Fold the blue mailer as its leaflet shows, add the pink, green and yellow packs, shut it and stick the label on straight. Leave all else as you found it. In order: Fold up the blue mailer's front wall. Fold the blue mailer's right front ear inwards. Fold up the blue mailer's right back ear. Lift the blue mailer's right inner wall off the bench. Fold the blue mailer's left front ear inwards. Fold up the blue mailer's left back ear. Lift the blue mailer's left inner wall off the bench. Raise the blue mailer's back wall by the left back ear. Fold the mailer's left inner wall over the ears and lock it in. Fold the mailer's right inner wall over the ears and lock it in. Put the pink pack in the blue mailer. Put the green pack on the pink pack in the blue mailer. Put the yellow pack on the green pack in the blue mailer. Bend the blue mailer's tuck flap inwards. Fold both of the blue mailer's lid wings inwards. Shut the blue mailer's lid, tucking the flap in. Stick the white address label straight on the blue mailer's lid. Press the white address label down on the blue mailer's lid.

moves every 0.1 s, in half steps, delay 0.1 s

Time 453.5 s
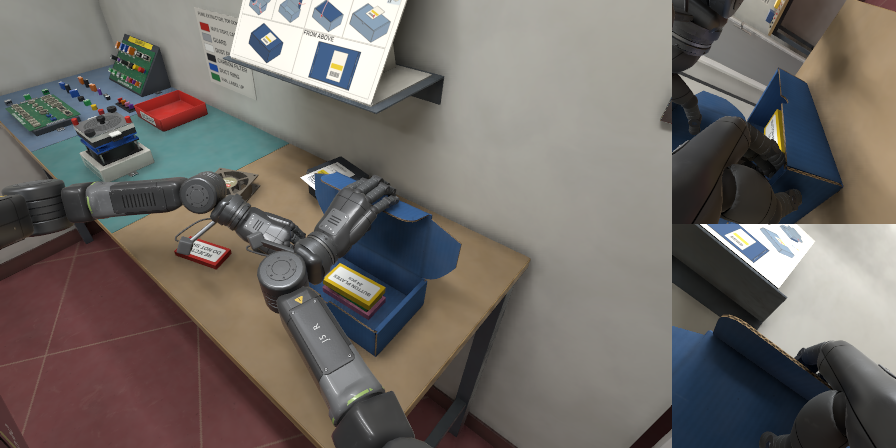C540 R508612394557551564534414539054t515516625i521586625m504586625r487584622l472582610e508615283 L470646394543589514426526562006t515465625i522446625m504443626r488440621l473448609e357610402

Ri500478498m501479497r501484499
R499544494i500478497m500479496r501484498l501497500 Lt502492498i499503499m500503499r500502499
R485542476i500478497m500479496l501499500 Lt500499500i500501500m500501500r500501500
R471542461i500479497r501486498l501500500e501512476 Lt500501500i500499500m500499500r500499500l500499500
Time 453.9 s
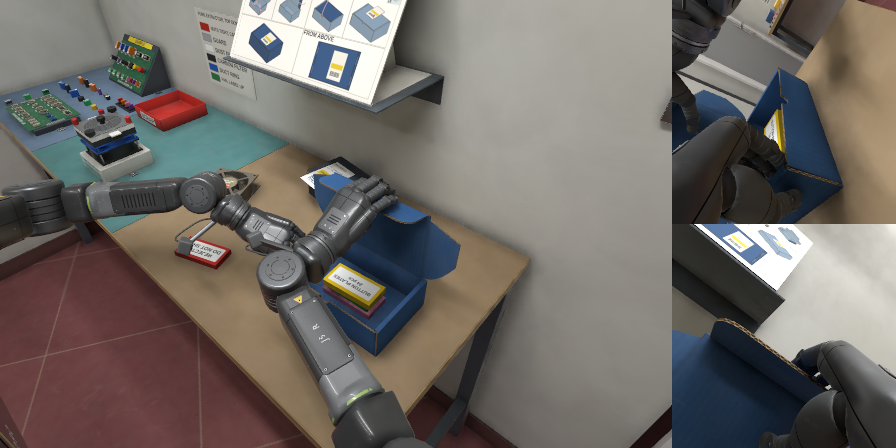C540 R508611394557551564533414538049t515516625i521581625m504581625r487580622l472579609e509615283 L470646394543589514426526562006t515466625i521445625m504443626r487440621l473448609e357610402

R468542453i500480497m501481496e503512473 Lt500501500i500498500m500498500r500498500l500498500
R468540453 Lt501501500i500497500m500497500r500497500l500497500
R471534455491500509500r500494500 Lt501502500i500497500m500497500r500497500l500496500
R470494453499500506500t500501500i500500501m500500502r499500501l500496500 L502478502498498502500t501503500i500497500m500496500r500496500l500496500
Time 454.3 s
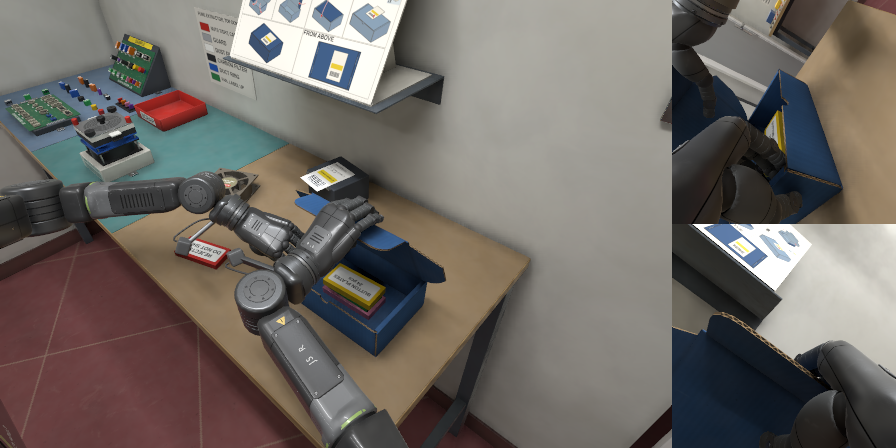C540 R501614386556553563535415541036t515516625i521567624m504567623r488569620l473579609e509617278 L470645394543589514426526561010t515468625i521444626m504441626r487438621l473447609e357610402

R476490448499500508500t500503500i500509502m500506502r499508502l500498500 L496438500496496502500t500508500i500490500m500492500r500491500l500490500
R490490449499498512500i500511503m499508503e512494466 L493416507492490503500t500512500i500485500m500487500r500488500l499486501
R507490453498496518500i499511501m499508501r500507501 L492430519483480506500i500486500r500489500l500483500
R523492457499496522500i500506500m499509501r500503500 L491460527475474511500t500506499m500493499r500495500l500487500
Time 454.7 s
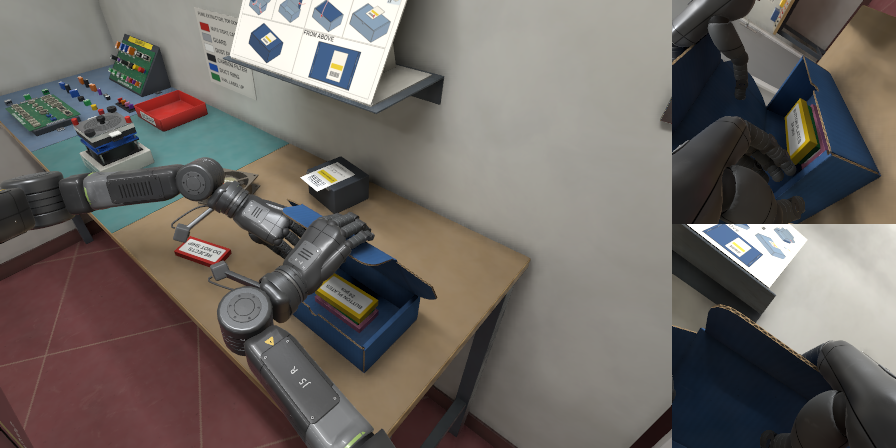C540 R497615376552558562540419542035t515518625i521569625m504568624r487572622l473577609e510619273 L470637395541590512423527558027t515475625i521434626m504433626r487429621l473436609e357606404

R534494464499496524500i500502500 L492474533473470511500r501500500l499492499
R538494467499496524500m500505500 L492478531473470511500r500502500l500496499
R541494469501496524500i500498500m501500500l499499500 L490478531473470511500
R541494469501496524500m501498500e518470446 L489478529473472511500
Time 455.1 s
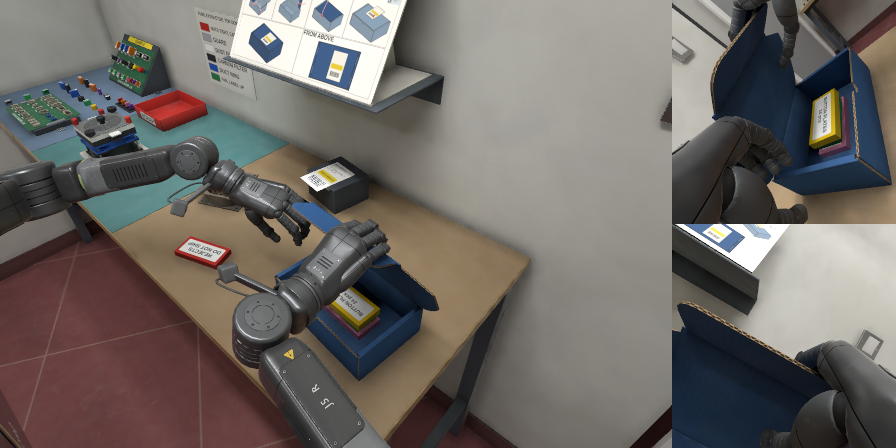C540 R502614369541566563550426545043t515519625i521576626m503577625r487575622l473578609e514615263 L468631401533594503412530538040t515481624i521426626m504426625r488425621l472423609e356603405

R541494469499496524500i500497500m500497500 L490478531471470511500
R543492471499496524500i500498500 L490480531471470511500
R541492471499496524500 L490480531473470511500l500501501
R541494471501496524500i500498499 L490480531473470511500e496480504
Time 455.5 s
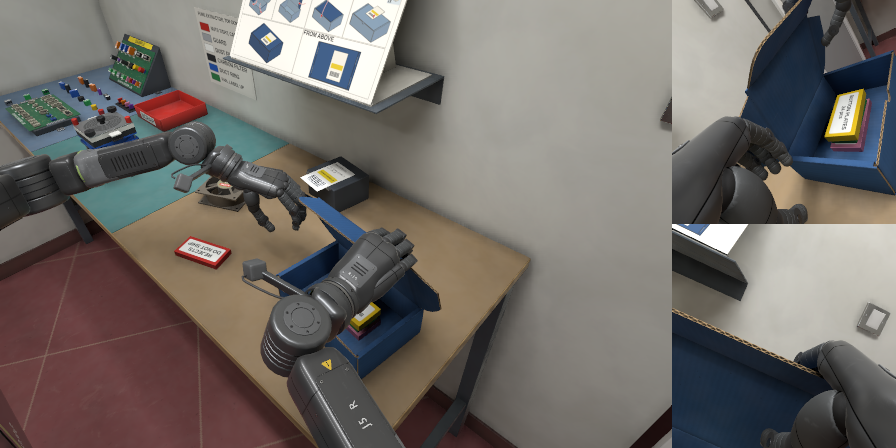C540 R510613364528572563561436547041t515519625i521575626m504575625r487575622l472577609e517609252 L466627406527596491405528514040t515481624i521425626m504426625r487425621l473422609e355600406

R541494471501496524500 L491482529473470509500e496482504
R543494471499496524500i500500499 L494482531472470505500
R541494471499496524500i500501501 L495484529474470503500
R541492471499496524500i500501501 L498484530474468501500
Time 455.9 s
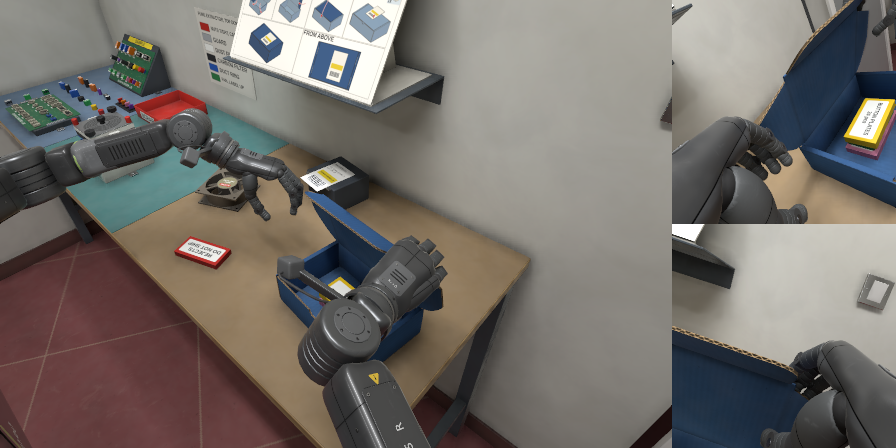C540 R518613359514576564569446549040t515519625i521573625m504575625r487575622l472577609e519604242 L464624412524595478403522490040t515481624i521425626m504426625r487425621l473423610e354597406

R541494471499496524500 L501484528474468499500
R541494475501496524500 L503486528475468497500
R542496479501498524500 L503488526475466495500
R543496485501498524500 L505490526477466493500
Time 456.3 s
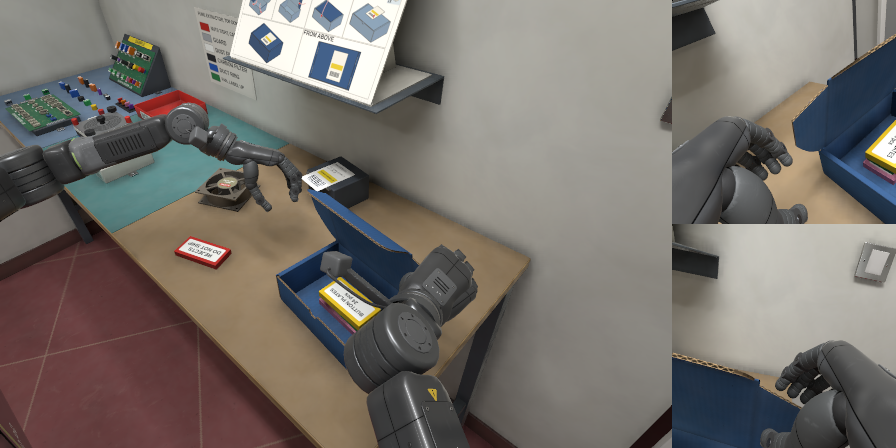C540 R525612354499577563576459551040t515519625i521574626m504575625r487575622l472577609e519598233 L465621417530590467408519466040t515481624i521425626m504426625r487425621l473423610e353597407

R541496487503498524500 L507490523477466491500
R539498493503498526500 L509490523477468489500
R540500501505500524500e504484502 L510490521479466488500
R542502511505502524500e506492513 L511492523479466488500
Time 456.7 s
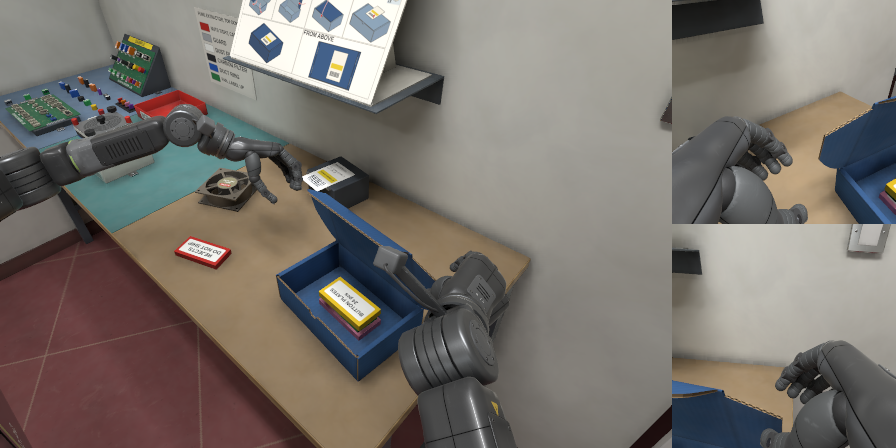C540 R532612351488576564580470552040t515519625i521574626m504575625r487575622l472577609e518594229 L467619422541583462417517446040t515481624i521425626m504426625r487425621l473423610e352598406

R538504518507502523500 L512492521479466488500
R537506524507502523500 L512492521479466488500
R538506530507504523500 L512492519479466488500
R538506534509504523500 L512492519478466486500
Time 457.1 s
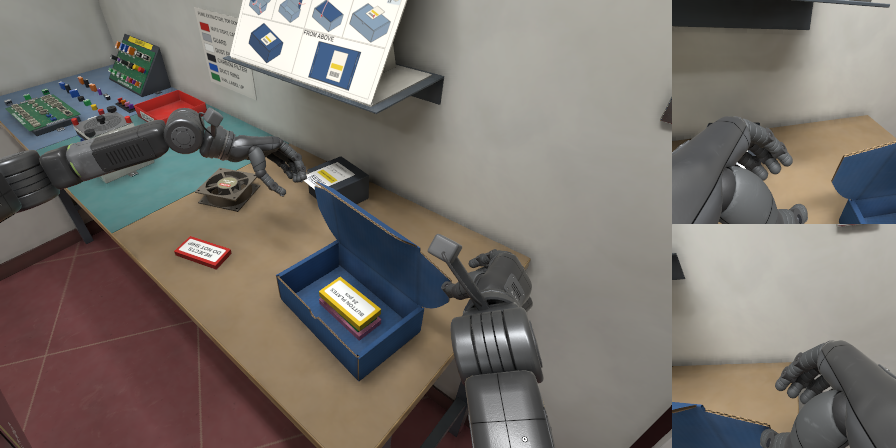C540 R541612355475570567585483550041t515519625i521574626m504575625r487575622l472577609e519593233 L470617427558572462435513425040t515481624i521425626m504426625r487425621l473423610e351599406

R536506536509506523500 L512492521478466486500e504508498
R536508534509506521500 L512492519479466488500
R534506536509506521500 L512490519479466488500
R530506531508504519500 L510494515483470490500
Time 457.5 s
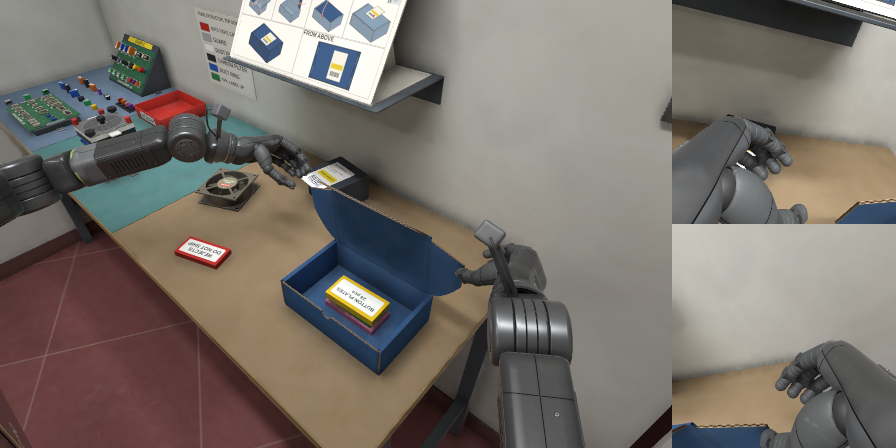C540 R548614362466561571588494547041t515519625i521574626m504575625r487575622l472577609e520596241 L473615431571562467455506411040t515481624i521425626m504426625r487425621l473423610e352601405

R516502518 L505496509491484493500
L500496502496494496500
hold
L498496498500500500500
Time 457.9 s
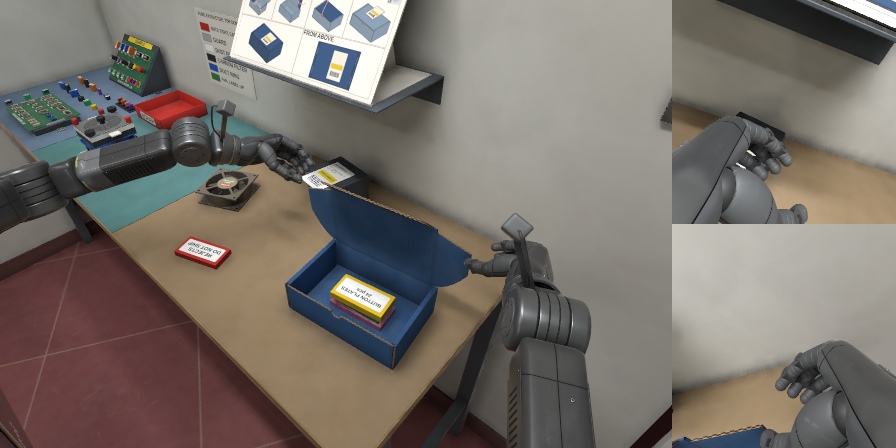C540 R552615366462556574589500545041t515519625i521574626m504575625r487575622l472577609e521598246 L475615433578556473467500406040t515481624i521425626m504426625r487425621l473423610e353603405

R498496496 L498500498502502502500
R490480479500500496500 L495502489509512505500
R481462458499500490500 L487502475515524508500
R472454451498500484500 L484502468521530512500
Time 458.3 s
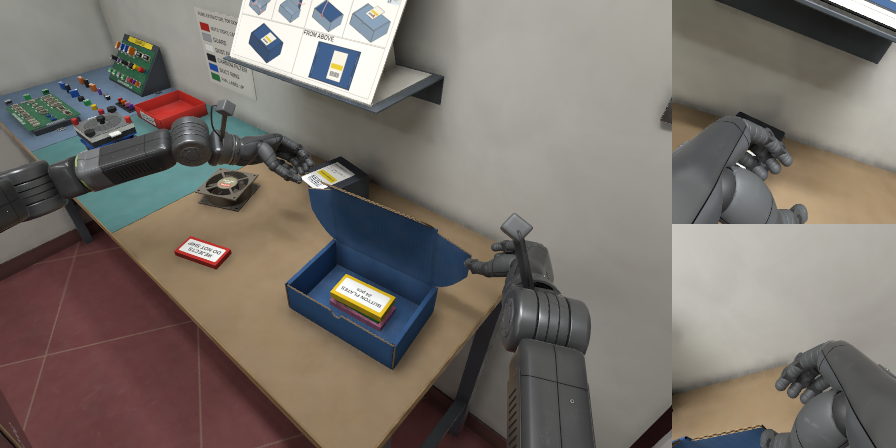C540 R551614365463556574589499545040t515519625i521574626m504575625r487575622l472577609e521597244 L475615433577557472465501406040t515481624i521425626m504426625r487425621l473423610e353603405

R469458459497498478500 L482504464522534514500
R469466473497496474500 L484504466522534514500
R470472481495496472500 L484506468522534514500
R470476485495496470500 L486504467524534513500
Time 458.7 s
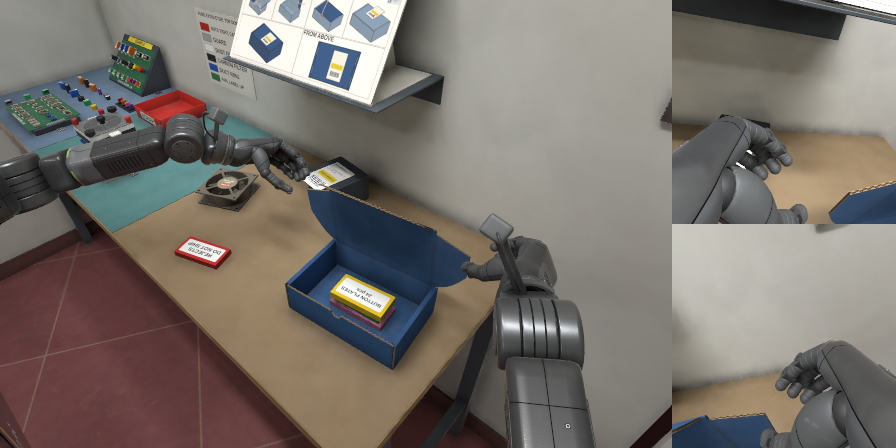C540 R546606357470562573588488546040t515519625i521574626m504575625r487575622l472577609e520593235 L472616426565568465445510417040t515481624i521425626m504426625r487425621l473423610e350599406

R468476488497496470500 L484504466524534513500
R470476487497496470500e498488484 L484504464522534514500
R470478487497498470500e498488486 L484504464522534514500
R471478489496498468500 L486504463522534514500
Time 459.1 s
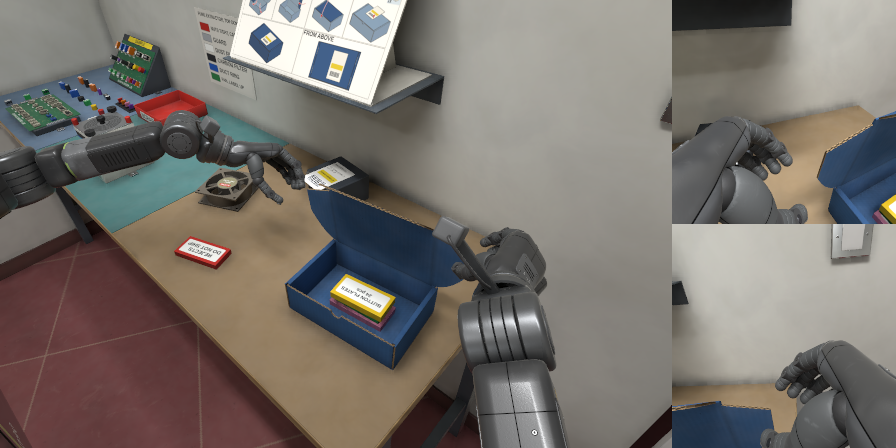C540 R541602355482569570583472549040t515519625i521574626m504575625r487575622l472577609e520592232 L468618420550578463427515433040t515481624i521425626m504426625r487425621l473423610e350597406

R471480489496496468500 L488506463523534511500
R471480489497496470500 L492506463525534509500
R471480489497498470500 L494508462525532509500t500499500i500503500m500502500r500502500
R469478490497498470500 L496508462527532507500t500496500i500505500m500504500r500505500l500503500
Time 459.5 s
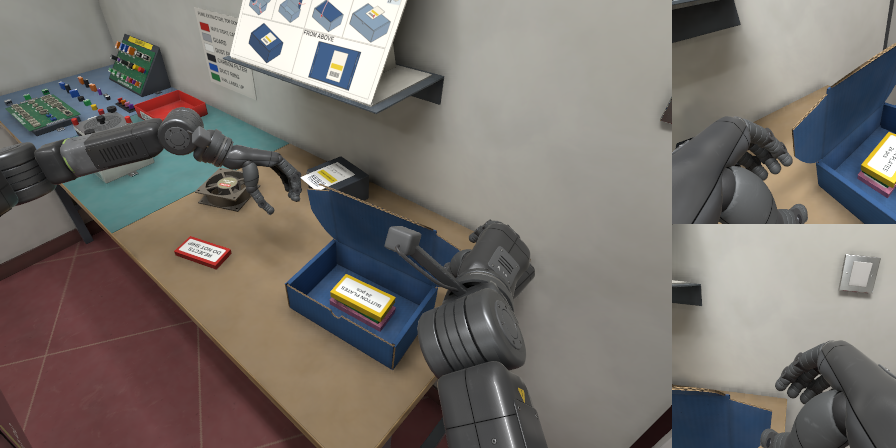C540 R537599352495573569575457551040t515519625i521574626m504575625r487575622l472577609e519590229 L466620413535588467413518454040t515481624i521425626m504426625r487425621l473423610e351595407

R469478492496498468500t500503500i500497500m500497500r500498500l500498500 L496510462527532503500m500504500
R467478496497498470500t501504499i500497499m500499499r500497500l500497500 L500510462528532501500t500496500m500503500l500503500
R464480500499498470500t501511498i500494499m500497499 L502512462528532499500t500496500i499503500m500501500l499503500e508498501
R460482505499500470500t500501500i500499500m500498500 L506512463528532497500t499500500i500501500m500501500l499500500e508498501
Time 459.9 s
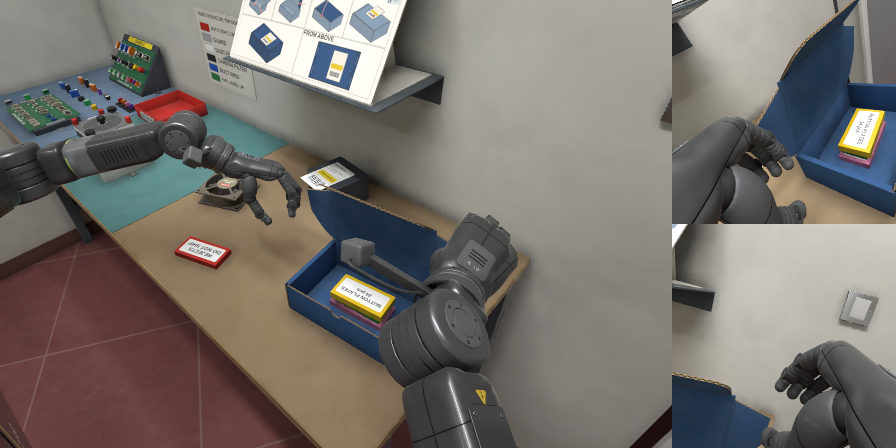C540 R532595351510574567564444553036t515521625i521572626m504573625r487574622l472575609e519590228 L465622406526594477405521478032t516477624i521430626m504430625r487430621l473426610e352595407

R457482511500502468500 L508514463527530493500t500498500i500502500l500502500
R454482517502504470500 L510514465529530491500t499500500i500499500
R450484524504506469500i500501500 L510516465529530491500
R449484532507508471500 L510514465529530491500
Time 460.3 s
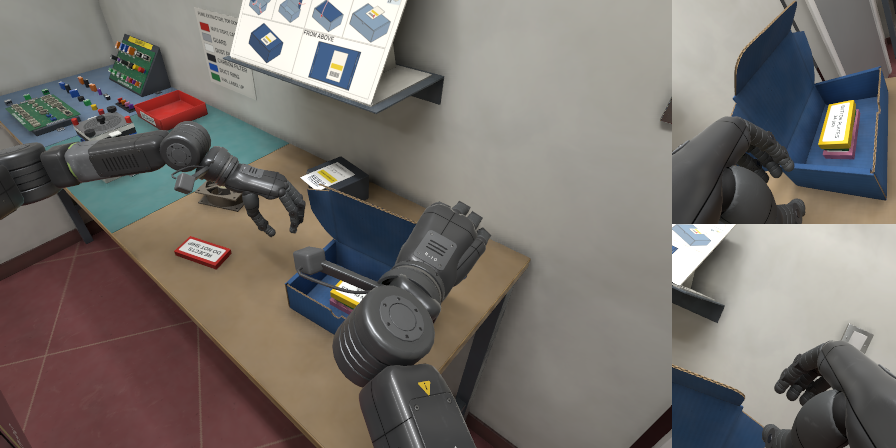C540 R525592353525570567551432552033t515523624i521571626m504571625r487572622l472574609e520593232 L467625399526596490404526502029t515475624i521432626m504430625r487430621l473428610e354596407

R446484540509508471500e505532580 L510516463527530491500
R445484545509510473500 L510514465527530491500
R445488547509510473500 L510516467527530491500
R461500547507508477500 L510516465529530489500
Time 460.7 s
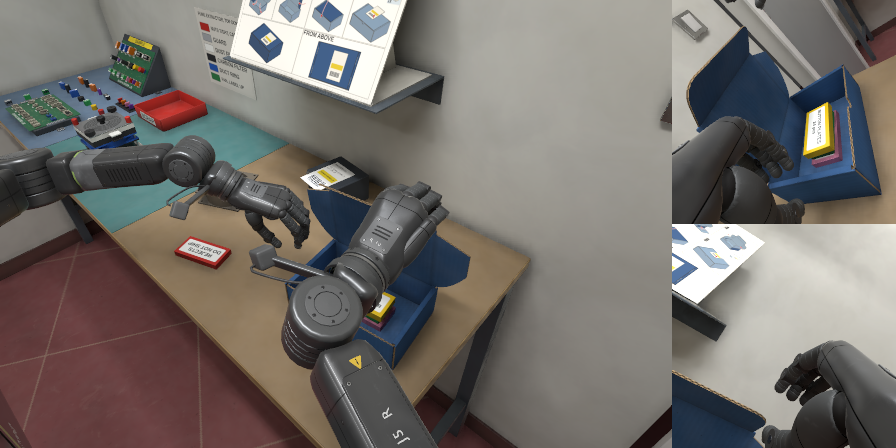C540 R516589360542560569540420545034t515522625i521571625m504571625r487572622l472574609e521599247 L470629393531595503408529527030t515475624i521431626m504431625r487430621l473428610e356598406

R480514549506506481500 L510520465529530489500
R499526546505504487500 L510534467525526491500
R511536543503502494500e489522529 L509552471521522493500
R518538536 L504566481514514496500
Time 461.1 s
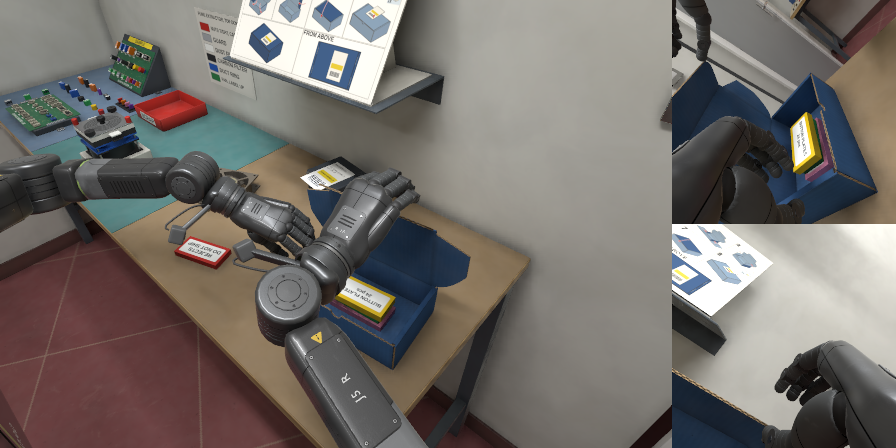C540 R511590369552551569531414540034t515522625i521571625m504571625r487572622l472574609e518606260 L472633387539591514417528549030t515475624i521431626m504431625r487430621l473428610e358600406

R520534532 L501568492
R514522518 L498548498
R505510507 L498520500500500498500
hold
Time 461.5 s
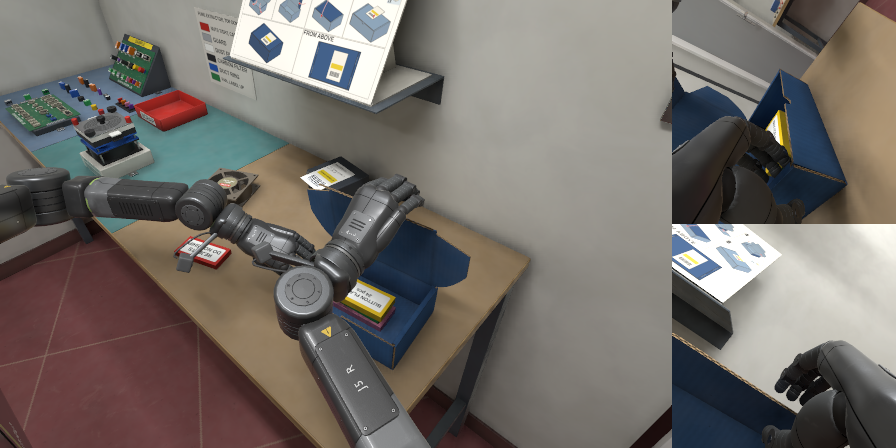C540 R514597375553550569530413539034t515522625i521571625m504571625r487572622l472574609e517609263 L473645385541590516421525556030t515475624i521431626m504431625r487430621l473428610e359606404

Rt500503500i500498500m500498500r500498500l500498500 Lt500499500i500503500m500502500r500502500l500502500
Rt500506500i500495500m500495500r500495500l500495500 Lt500496500i500506500m500504500r500505500l500505500
Ri500495500r500495500 L500498498m500504500
Rt500505500i500495500m500495500r500495500l500495500 Lt500496500i500506499m500504500r500505500l500505500
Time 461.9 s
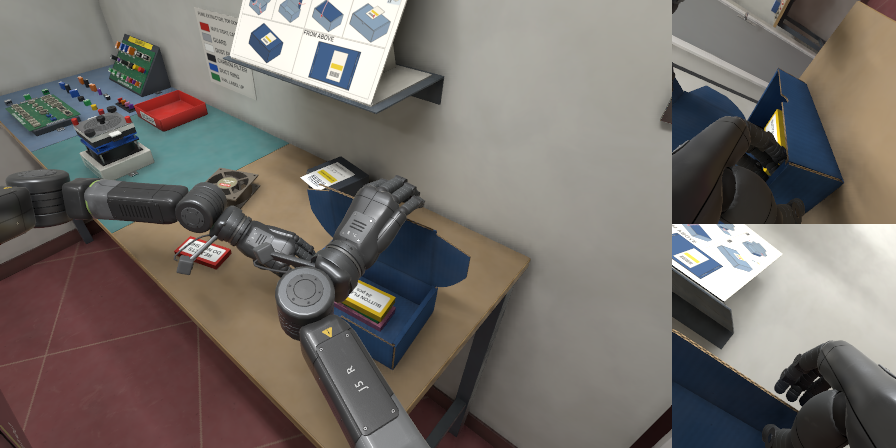C540 R515597376553550569530413539030t515524625i521569625m504569625r487570622l472572609e517609263 L473646385542589516421526556027t515474624i521433626m504432625r487432621l473430610e359606404

Rt500505500i500495500m500495500r500495500l500495500 Lt500496500i500506499m500504500r500505500l500505500
Rt500505500i500495500m500495500r500495500l500494500 Li500505500m500504500r500505500l500506500
Rt500505500i500495500m500495500r500495500l500494500 Lt500497500m500504500r500502500l500506500
Rt500505500i500494500m500495500r500495500l500494500 Lt500497500i500504500m500504500r500499500l500506500
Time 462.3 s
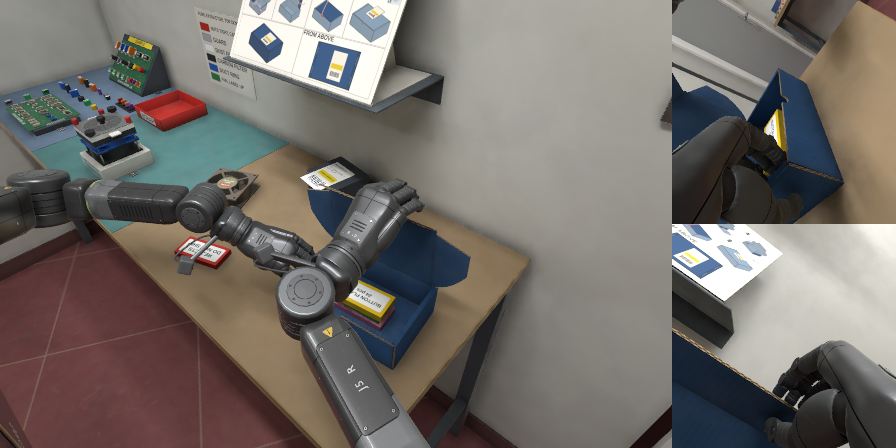C540 R515597376552550569530413539017t515531625i521563626m504563625r487564622l472566609e517609263 L473646385541589516421526556015t515469624i521441625m504437625r487438622l473437610e359606404

Rt500505500i500494500m500495500r500495500l500494500 Lt500496500i500505500m500504500l500506500
Rt500505500i500494500m500495500r500495500l500494500 Lt500496500i500505500m500505500l500506500
Ri500494500m500495500r500495500l500494500 Lt500496500i500499500m499500500
Rt500500499i500494500m500495500r500495500l500495500 Lt500498500i500503499m500501500r500501500
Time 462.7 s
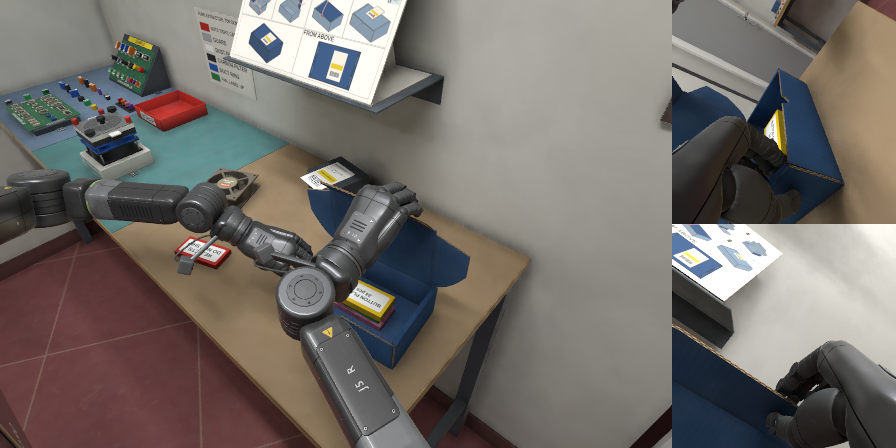C540 R515597376552550569530413539006t515536625i521556626m504557625r487558622l472558610e517609263 L473646385542589516421526556009t515466624i521444626m504441625r487437622l473444610e359606404

Rt500503499i500498500m500499500r500494500l501498499 Lt501490496i500507497m500502498r500502499
Rt501510497i499496498m500499499r500494500l501498499 Lt502484494i499512496m500506498r500503499
Rt501518494i499493496m500498498l501498499 Lt502482493i499512495m500506497
Rt502524491i499492495m501496497r501496498l500499500 Li499512496m500506498
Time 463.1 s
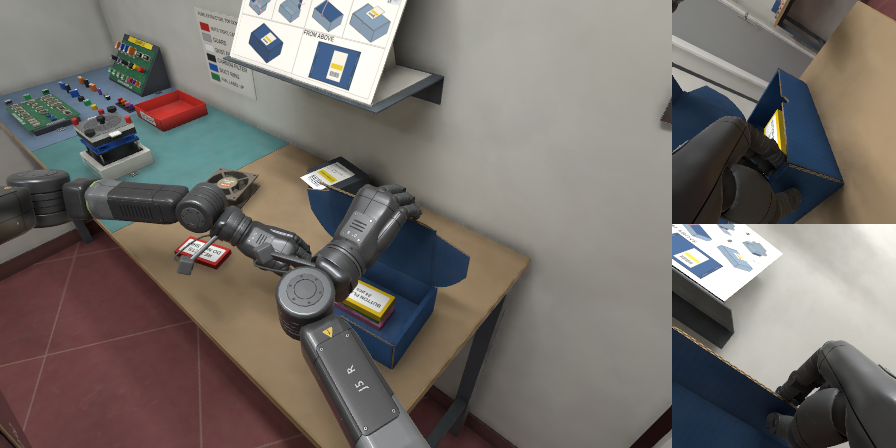C540 R515597376552550569530413540002t515535625i521551626m504553625r487551622l473555609e517609262 L473646385541590516421526556006t515464624i521444626m504441625r487438621l473446610e359606404

Rr501496498
Rt502524491i500492496m500497499
Rt502522492l500498499
hold
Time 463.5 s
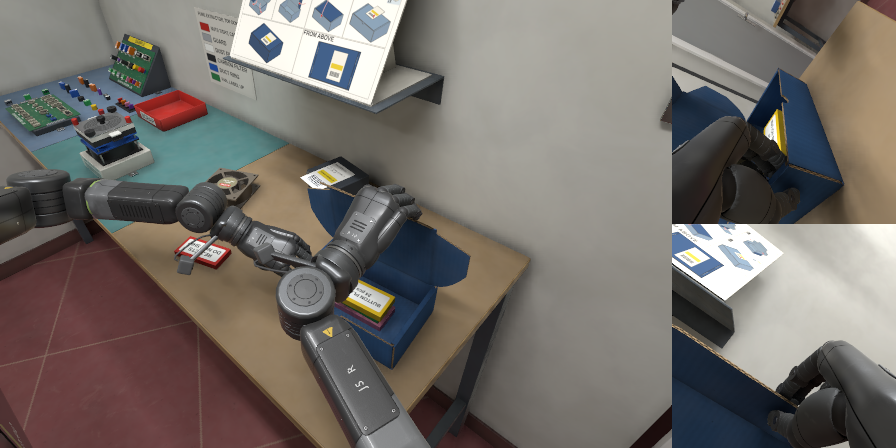C540 R515598376552550569530413540000t515538624i521551625m504552624r487552622l472555609e517609263 L473646385541590516421526556005t515464624i522445626m504442625r487438621l473446610e359606404

Rl501498499
hold
hold
hold
R498496500 L498500500
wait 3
R505504505513500490500
R509512511526500481500
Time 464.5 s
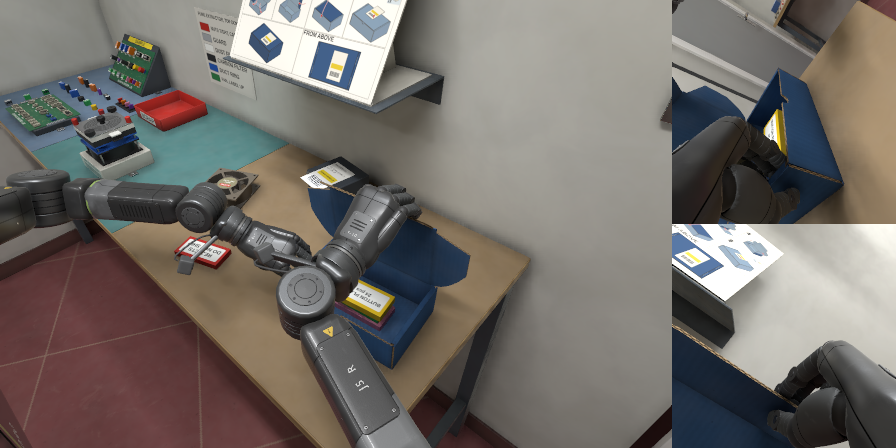C540 R515597376553549569530413539000t515538625i522551625m504552624r487552622l473555609e517609263 L473646385542589516421526556005t515464624i522445626m504442625r487438621l473446610e359606404

R514522518533500476500e478544503
R519524524531500476500
R521526528524500481500
R522530530519500488500i498492496m501496498r501494497l500498500 L498498500
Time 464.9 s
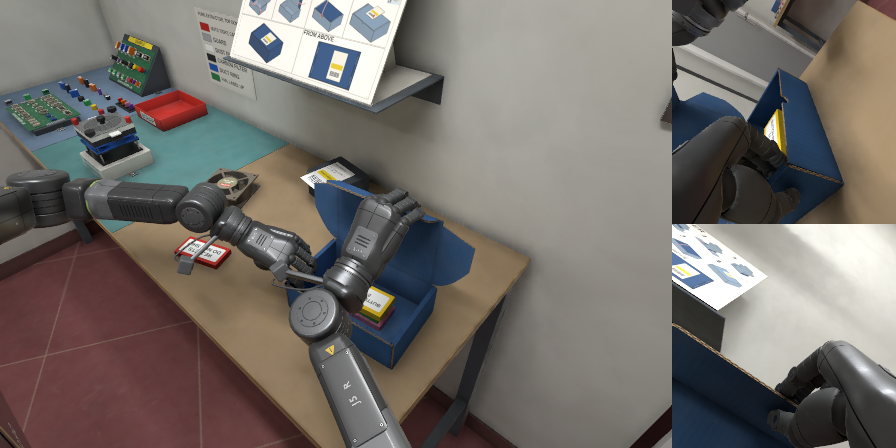C540 R518600380558526577515404522000t515538625i522551625m504552624r487552622l473555609e513616263 L473646385541589516421526556005t515464624i522445626m504442625r487438621l473446610e359606404

R521530528511500493500
R521532528508500497500
R521532528
R521536526 Lt503483494i498512495m501506497
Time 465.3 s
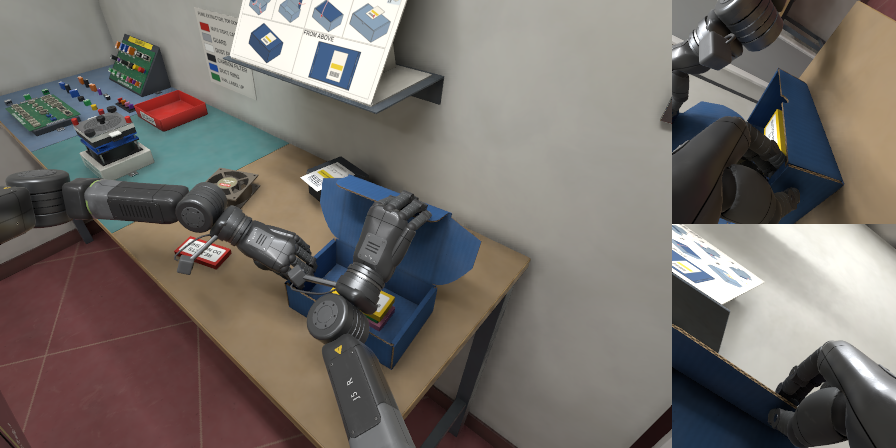C540 R522605386559517579510401514000t515539624i520552625m504553624r487552622l473554609e510620267 L473646385541590516421526556005t515464624i522445626m504442625r487438621l473446610e359606404

R519536524498500502500
R516536520496500504500
R510526513
R505516505t502519492i500490496m500494497
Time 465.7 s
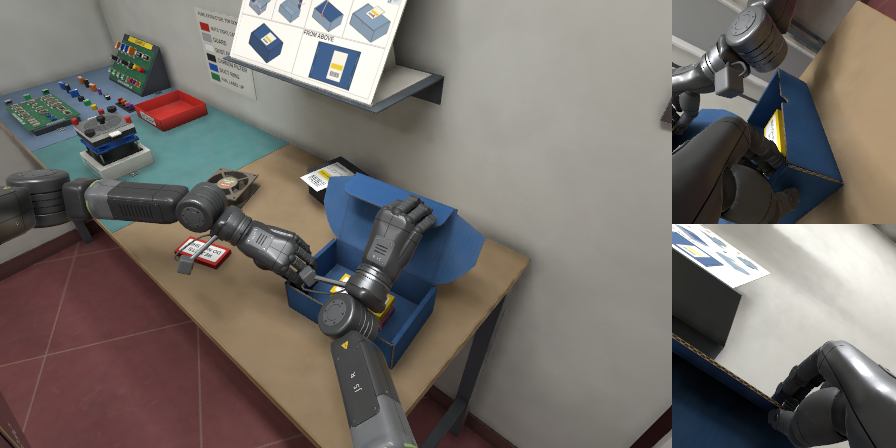C540 R526610391559518579510402514000t515539624i520553625m504553624r487552622l473553609e508622271 L473646385541590516421526556005t515463624i520445626m504442625r487438621l473446610e359606404

hold
hold
hold
R498512496495500505500t501510497i499495499m500497499r501497499
R495514495493500507500t499500500i499500500m501500500r500500501
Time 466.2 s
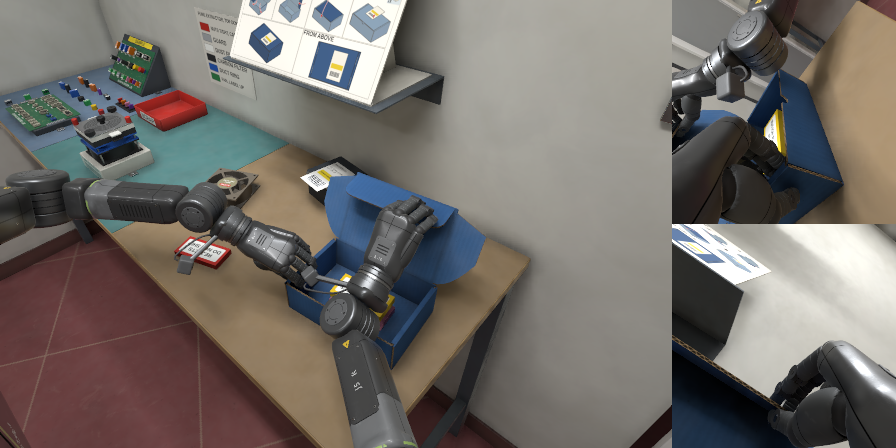C540 R526611391559518579510402514000t515539624i522553625m504553624r487552622l473553609e508622272 L473646385541590516421526556005t515463624i520445626m504442625r487438621l473446610e359606404

R495516493493500507500t500499500i500501500m500501500r500501500l500501500
R495514495493500507500t500501500i500498499m500499499r500499499l500501500
R495514495493500507500t500501500i500498499m500499499r500499499
R495514493493500507500i500497499m500497499
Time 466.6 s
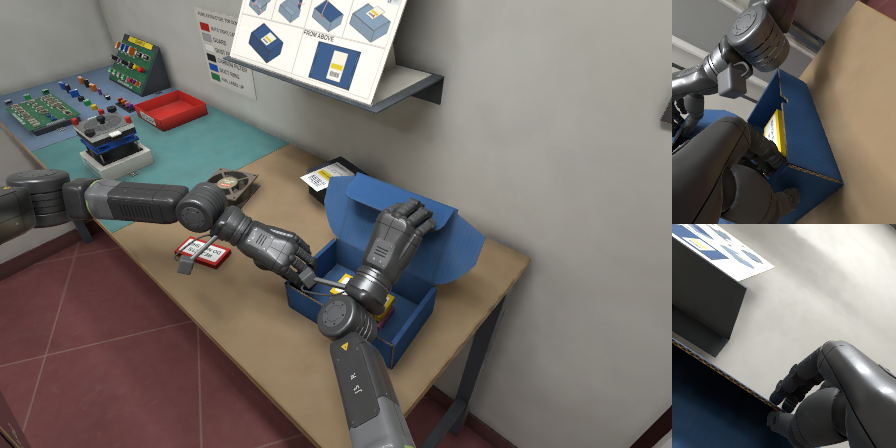C540 R525612390559522578513402518005t515537625i521556626m504556625r487555623l473554609e508622271 L473646385541590516421526556005t515463624i520445626m505442625r487438621l473446610e359606404

R495518493491500509500t500496499i500504499m500503499r500505500l500507500e505494493
R495518495487500510500t500500498i500500498m500499498r500505499l500505500
R498518496485500512500t500495498i500505497m500503498r501504497l500509500
R498514496485500512500t500498499i499501498m500499498r501505498l500504500
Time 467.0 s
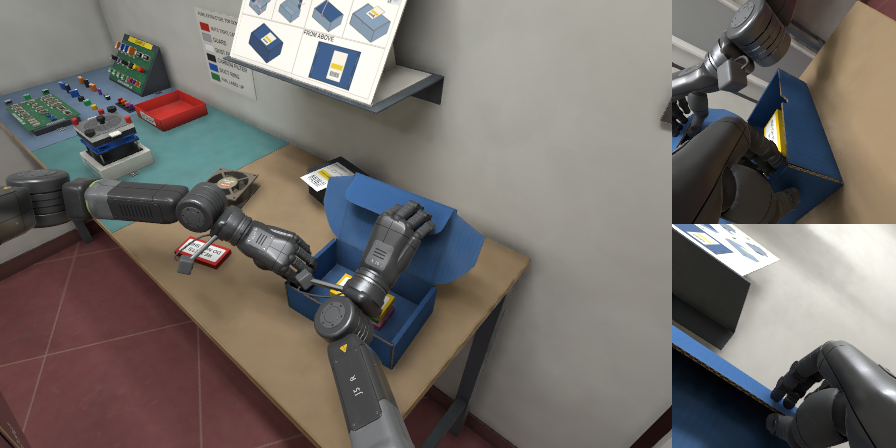C540 R525615389558528577517404522012t515534625i522561626m504562626r487559623l473559609e509621269 L473646385541590516421526556005t515463624i520445626m505442625r487438621l473446610e359606404

R497514494485500512500t500492500i499506498m500503498r501508499l500508500
R495512495485500512500t500495501i499506499m500502498r500506501l499506500
R495512495485500512500t500490501i499511499m500507498r500509501l500510500
R498510496487500512500i500510500l500508500
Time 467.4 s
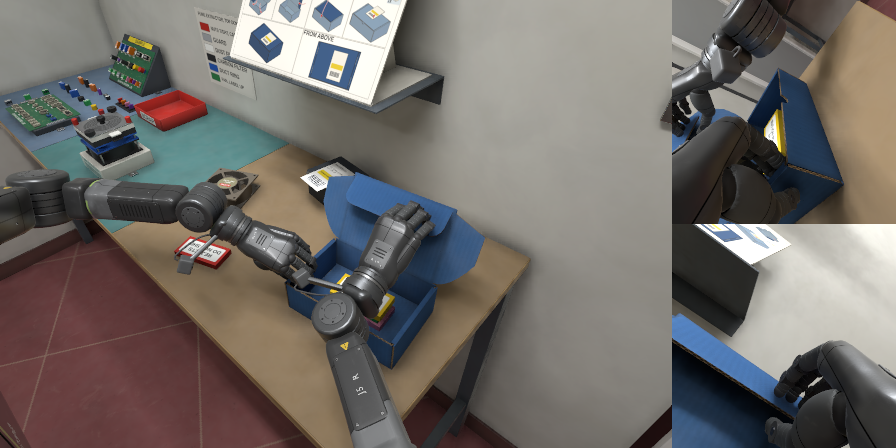C540 R524617388556538574523408531025t515528624i521567624m504570625r488566621l473567609e510620268 L473646385541590516421526556005t515463624i520445626m505442625r487438621l473446610e359606404

R498508496491500507500t500495500i500507501m500502499r500505500
Ri501500502
Ri500496502m500497500r500501500
Rm500496500
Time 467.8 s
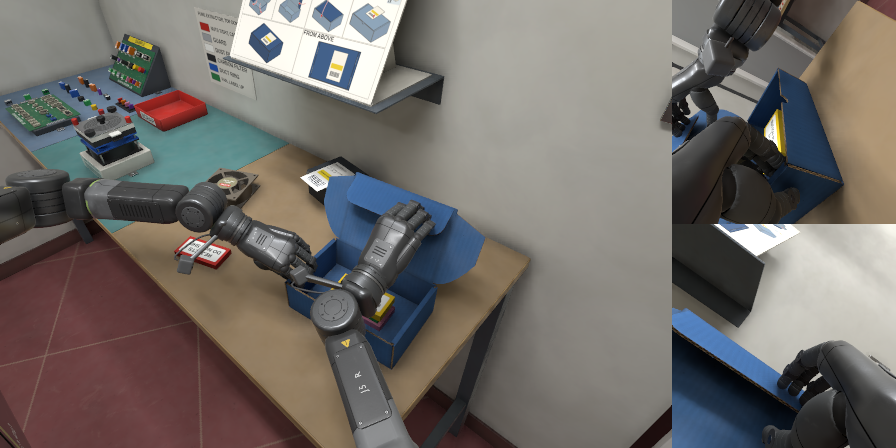C540 R524618388554545571527410536040t515522624i521576625m504577624r487573622l473574609e511619268 L473646385541590516421526556005t515463624i520445626m505442625r487438621l473446610e359606404

Ri500495500m500495500
R488502483m500495500r500499500
R469500455i500495499m500495500
R450498431m500495500e506504449
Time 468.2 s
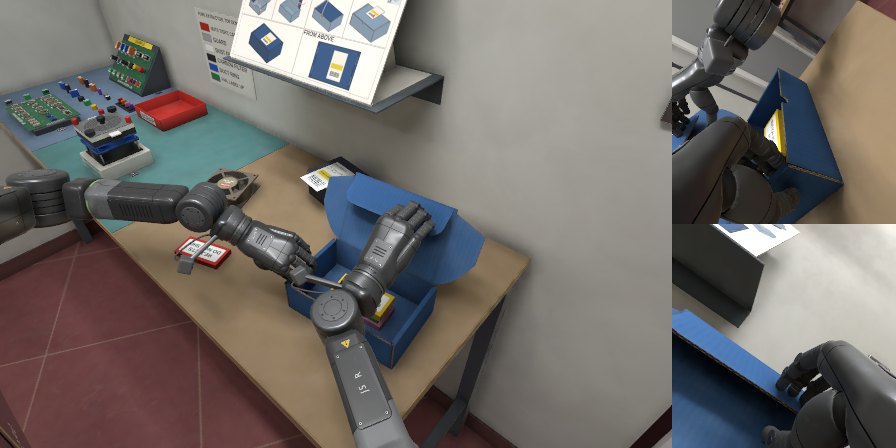C540 R523618387554544571527410536038t515522624i521574626m504576625r487573622l473574609e511619267 L473646385541590516421526556005t515463624i520445626m505442625r487438621l473446610e359606404

R443496422i500496499m500495500e505502443
R442496420e502502445 Lt501492498i500506498m500503499r500501500
R442494420i501500500e499502444 Lt501500500i500500501m500501500r500501500
R457494428497500506500t500498500i500505501m500501500r500503500l499503500e502494447 Lt500501500i500499500m500499500r500499500l500499500
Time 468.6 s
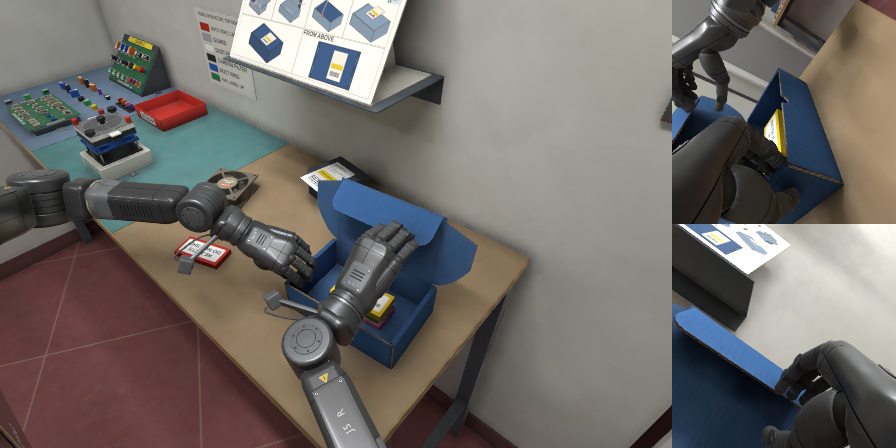C540 R513618373554545571527411536033t515522624i521569625m504571625r487572622l473574609e512620257 L473646386541590516421526556006t514464624i520445626m504442625r487438621l473446610e359606404

R483492444496498515500m500504500e509484453 Lt500501500i500498500m500498500r500498500l500498500
R507490457494496521500t500498500e513472454 Lt500502500i500498499m500498500r500497500l500497500
R518490464495496525500 Lt500502500i500497500m500497500r500497500l500496500
R523488469495496525500m500501500 L498474500498498500500t500504500i500496500m500496500r500496500l500495500
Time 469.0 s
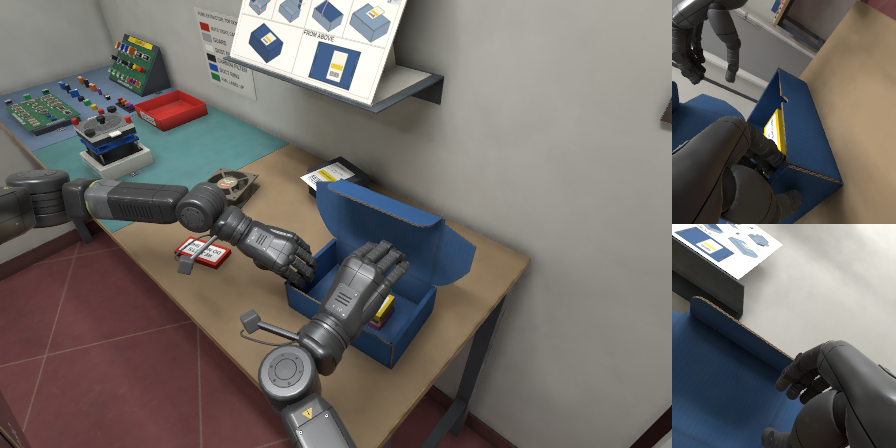C540 R509617362549551571533414538038t515520624i521574626m504573625r487575622l472577609e513618247 L473646386541590516421526556010t514466624i520442626m504440626r487436622l473445610e359606404

R525490473495494525500 L498436502496494502500t500509500i500489500m500491500r500491500l498487500e501468512
R530490478495494523500 L495418509490488503500t501514500i500485499m500487500r500488500l500485500e500460514
R530490480497494525500 L492434517481480506500t501511500i501488499m500490500
R530490480495496525500 L487460526475474509500r501497500l501490499
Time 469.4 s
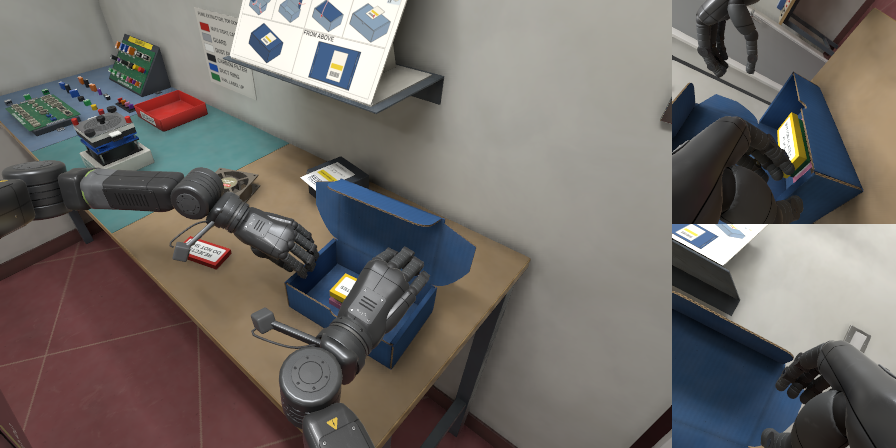C540 R514615357538560570546422543039t515520624i521574626m504574625r487575622l472577609e515611239 L473637386540590515419527552028t514474624i520432626m504431626r487427622l472433610e359602405

R532490480495496525500 L486472532471470509500r501501500
R530490480495496523500 L486476532473470509500
R530492478495494525500 L485480530471470509500r500501500
R530490478495494525500 L487478530473470509500
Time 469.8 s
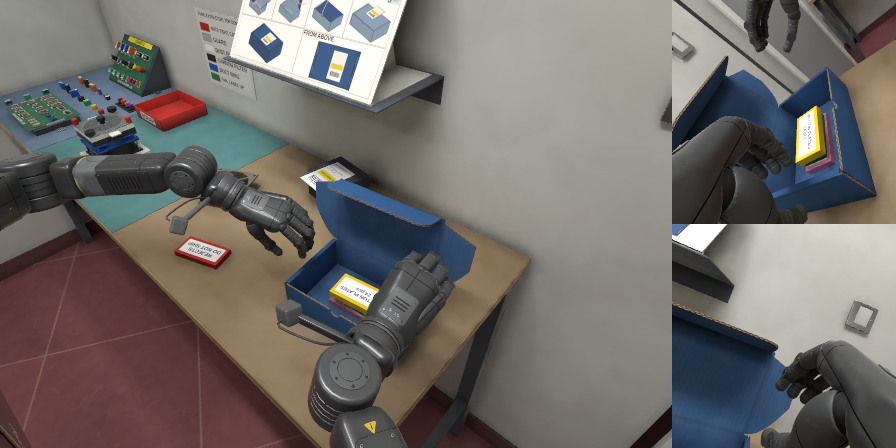C540 R520615353525568569556432547039t515520624i521574626m504574625r487575622l472577609e517603233 L470631391532594505410529531040t515481624i521426625m504426626r488424622l473423609e356599406

R532490478495496525500 L485480530473470509500
R532490480495496525500 L486478532473470509500
R532490480495494525500 L486480532471470507500
R532490480497494523500 L488478532471470507500
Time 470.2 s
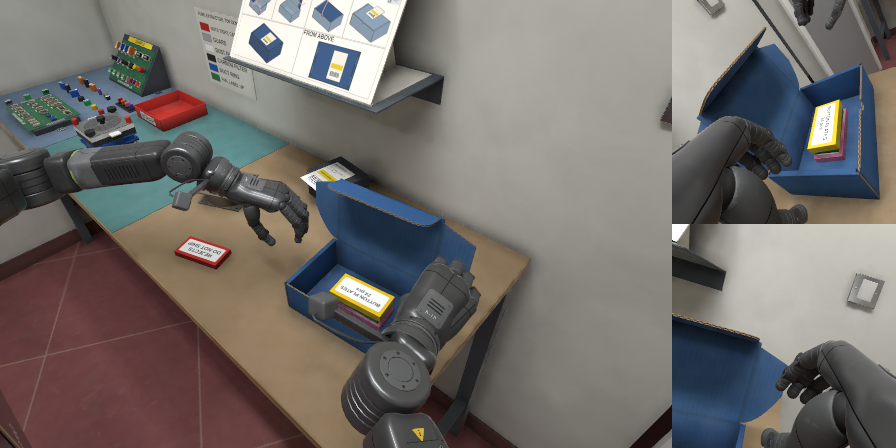C540 R526614349511573567565444551040t515520624i521574626m504574625r487575622l472577609e517596226 L468627397526596493404527507040t515481624i521426625m504426626r488425622l473423609e354597406

R530492480497496525500 L488482532472470505500
R530494484497496525500 L492480531472470503500
R533494488497496525500 L493484529474470501500
R533494492497496525500 L495484529474468499500
